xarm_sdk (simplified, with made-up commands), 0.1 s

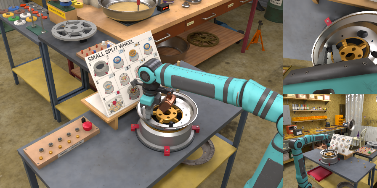R 499 220 108, 0 0 -100, 63 -78 0, 18. Base. Camera -378 736 986, 70 -38 -60, -46 -89 2
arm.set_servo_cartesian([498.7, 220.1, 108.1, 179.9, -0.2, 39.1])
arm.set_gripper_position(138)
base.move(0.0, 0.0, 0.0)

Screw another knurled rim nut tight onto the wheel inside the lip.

arm.set_servo_cartesian([498.1, 219.4, 107.9, 179.9, -0.1, 50.6])
arm.set_gripper_position(254)
base.move(-0.1, 0.0, 0.0)
